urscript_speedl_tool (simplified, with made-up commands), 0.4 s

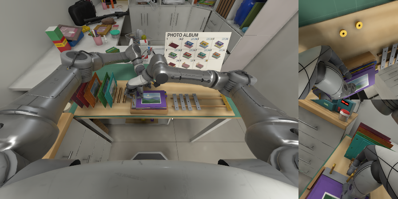R -85 466 333, -10 98 -17, -100 -9 2, 11, tips 16 31 123, 18 70 124, 7 48 75, -11 44 69. L 2 449 421, 39 0 -92, -4 -100 -2, 4, tips 16 -36 134, 17 -66 135, 7 -47 80, -11 -43 71. Base. Head 0 55. Camera 540, 0 82 57, 100 0 0

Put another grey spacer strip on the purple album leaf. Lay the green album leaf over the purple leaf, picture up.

right: speedl(in_tool([0.001, 0.001, -0.009, 0.00, 0.00, 0.00]), a=5)
right: rq_move(227)
right: set_thumb([0.000, 0.000, 0.000])
right: set_index([0.000, 0.000, 0.000])
right: set_middle([0.000, -0.001, 0.003])
right: set_ring([0.000, -0.001, 0.004])
left: speedl(in_tool([0.000, 0.000, 0.000, 0.00, 0.00, 0.00]), a=5)
left: rq_move(245)
left: set_thumb([0.000, 0.000, 0.000])
left: set_index([0.000, 0.000, 0.000])
left: set_middle([0.000, 0.000, 0.000])
left: set_ring([0.000, 0.000, 0.000])
set_base([0.000, 0.000, 0.000])
set_head([0.00, 0.00])
